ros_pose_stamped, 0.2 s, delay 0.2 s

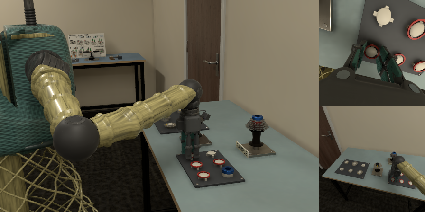R 499 -544 36, 1 1 -100, -21 -98 -1, 38. Base. Camera -95 -1578 564, 40 87 -28, 91 -42 -3
pose: {position: {x: 0.4986, y: -0.5442, z: 0.0356}, orientation: {x: -0.994, y: 0.106, z: -0.004, w: 0.005}}
gripper: {position: 0.0383}
base: {forward: 0.0000, left: 0.0000, turn_left: 0.000}

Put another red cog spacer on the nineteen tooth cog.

pose: {position: {x: 0.5018, y: -0.5406, z: 0.0765}, orientation: {x: -0.994, y: 0.106, z: -0.004, w: 0.004}}
gripper: {position: 0.0282}
base: {forward: 0.0001, left: 0.0000, turn_left: 0.000}
